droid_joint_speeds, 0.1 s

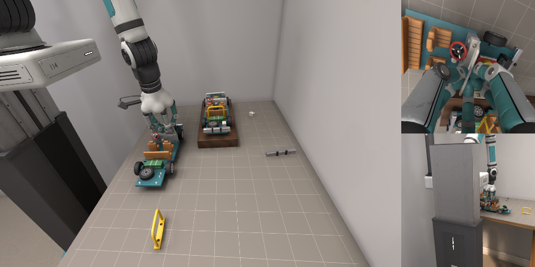R joints 9 37 133 42 13 -100, 411 -16 89, 1 15 -99, 66 74 13, 8, tips 0 -12 146, 12 -4 146, 6 9 146, -7 10 146, -12 -4 146. Torso joints 806. Base. Camera 571 -560 406, -6 84 -55, 99 0 -11

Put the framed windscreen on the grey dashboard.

[0.00, 0.00, 0.00, -0.01, 0.00, 0.01, 0.94, 0.000, -0.036, 0.012, 0.035, -0.008, 0.015, 0.019, 0.034, 0.019, -0.013, 0.031, 0.009, -0.037, -0.005, 0.012, -0.001, 0.000, 0.000, 0.00]
